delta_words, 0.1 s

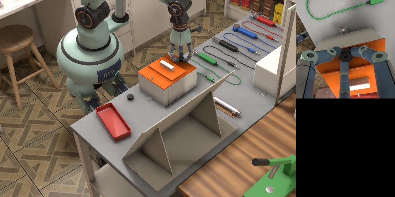R 67 1107 1455, 1 100 -1, -5 -1 -100, 21, tips 0 -17 145, 15 11 146, -18 7 146. Base. Camera 1218, -4 67 74, 100 7 0

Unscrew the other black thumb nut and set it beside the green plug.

R right 1 up 1 ccw 28 close 15t500513494i483487489m521493489 B500500500
